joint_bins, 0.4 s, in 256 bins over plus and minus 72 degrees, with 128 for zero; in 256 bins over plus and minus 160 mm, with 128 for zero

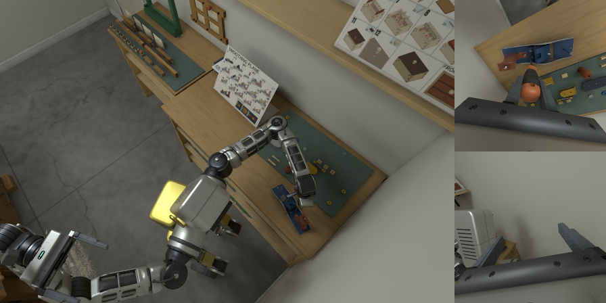R joints 58 146 47 70 -38 115 -159, -39 -273 683, 97 6 -24, 8 -99 7, 110. L joints 99 57 -87 114 -87 97 -97, 418 244 191, 10 5 -99, -45 89 0, 31. Torso joints 434. Base. Camera 314 -164 1321, -23 41 -88, 93 37 -7

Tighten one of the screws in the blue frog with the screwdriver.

128 128 128 129 128 128 128 255 128 122 127 121 131 136 215 1 129 128 128 128
